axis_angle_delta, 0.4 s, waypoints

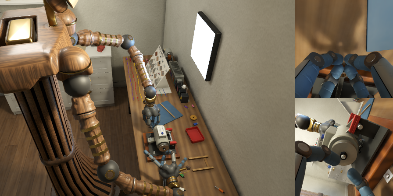R 528 -344 927, 19 98 1, -41 9 -91, 25, tips 0 -22 163, 146 0 157, 0 23 163, -146 0 158. L 552 -38 875, 2 -17 -99, 64 76 -12, 9, tips 0 15 179, 15 0 179, 0 -14 179, -15 0 179. Base. Camera 76 -1170 2166, 27 72 -64, 94 -34 2

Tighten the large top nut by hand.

right position: 0.0 0.0 0.0; rotation: -0.99 -0.15 -0.06 0.1; gripper: 2.5; thumb: 0.0 -0.1 0.0; index: 0.0 0.0 0.0; middle: 0.0 0.0 0.0; ring: 0.1 0.0 0.0
left position: 0.0 -0.5 1.6; rotation: 0.57 0.04 -0.82 2.1; gripper: 3.2; thumb: 0.0 1.0 0.0; index: 1.0 0.0 -0.1; middle: -0.1 -1.3 0.0; ring: -1.1 0.0 0.0
base: 0.0 0.0 0.0
